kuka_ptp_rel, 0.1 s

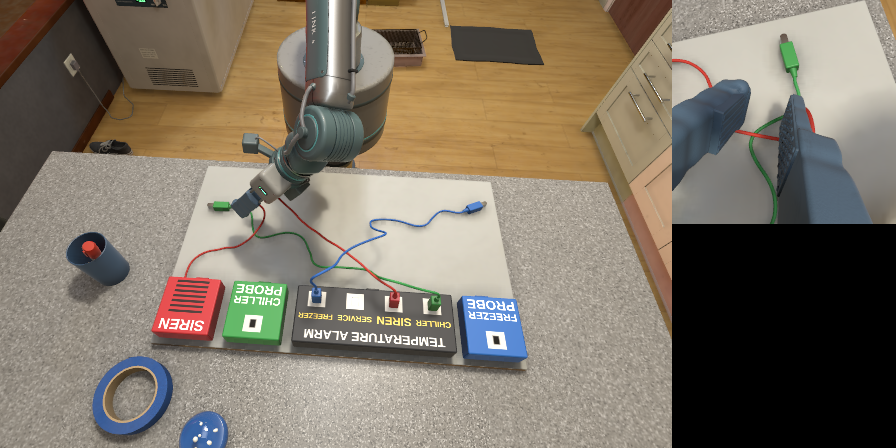R joints -11 34 96 -40 66 -34, 590 -43 1000, -3 -61 -80, -93 31 -21, 27. Torso joints 173. Base. Camera 974 190 1574, -53 -10 -85, -20 98 1

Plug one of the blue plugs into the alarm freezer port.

PTP_REL {A1 -0.12, A2 0.87, A3 0.94, A4 -3.17, A5 1.23, A6 -1.61}
